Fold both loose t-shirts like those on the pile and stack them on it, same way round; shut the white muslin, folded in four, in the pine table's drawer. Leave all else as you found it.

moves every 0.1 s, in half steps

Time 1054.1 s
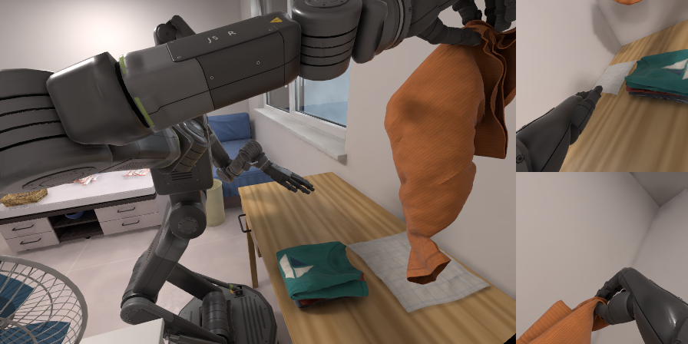C523 R570494338586547518546412509000t515538625i522553626m504554626r488548622l472549609e445512306 L516614449516598494408517534028t556396574i526360601m504347602r483355597l460377585e452611519

B486526504
B479538506
B475545508
B474547508
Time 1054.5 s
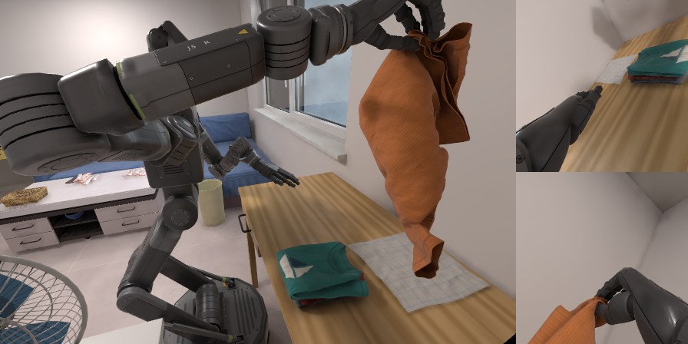C523 R559493357586547520546412511000t515538625i522553626m504554626r488548622l472549609e437512318 L503614466517598494407518533028t556396574i526360601m504347602r483355597l460377585e439611533

B475544507
B480535506
B488521504
B496508502
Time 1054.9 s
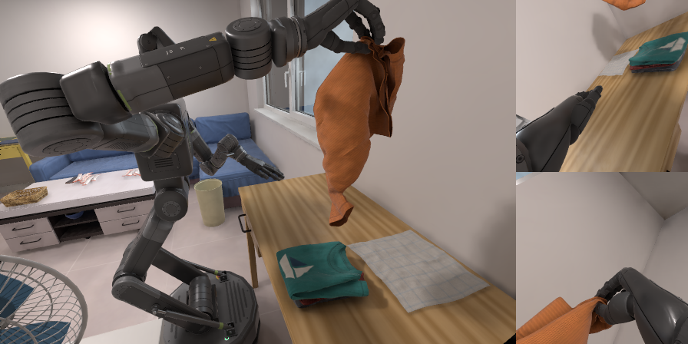C523 R549493370586547521545411511000t515538625i522553626m504554626r488548622l472549609e427512332 L491613479517598494407518531028t556396574i526360601m504347602r483355597l460377585e426611545

hold
hold
R501498504500498500500
hold
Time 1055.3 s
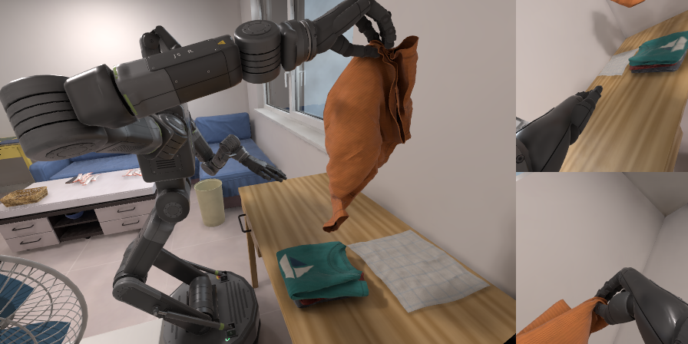C523 R552494368585547522546412511000t515538625i522553626m504554626r488548622l472549609e427511332 L493614477517598495407517531028t556396574i526360601m504347602r483355597l460377585e426611545

hold
R497496507
hold
hold
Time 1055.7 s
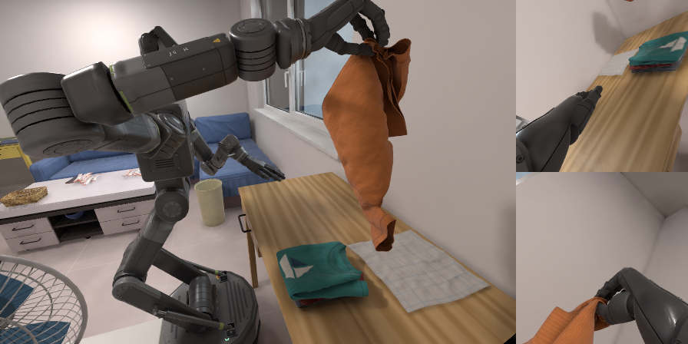C523 R550494369586547522545412511000t515538625i522553626m504554626r488548622l472549609e427511332 L492614478517598495407518531028t556396574i526360601m504347602r483355597l460377585e426611546

hold
hold
hold
hold
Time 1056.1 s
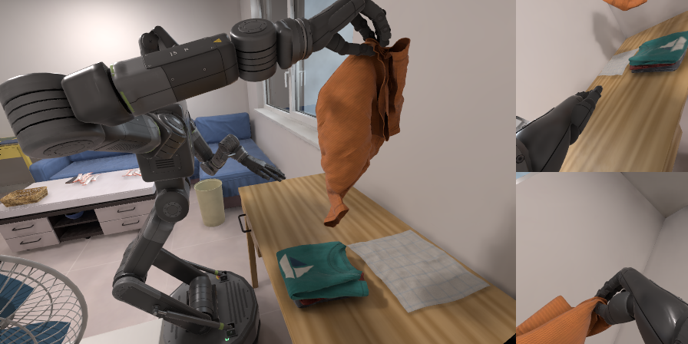C523 R550494369586547522545412511000t515538625i522553626m504554626r488548622l472549609e427511332 L492614478517598495407518531028t556396574i526360601m504347602r483355597l460377585e426611546

hold
hold
hold
hold
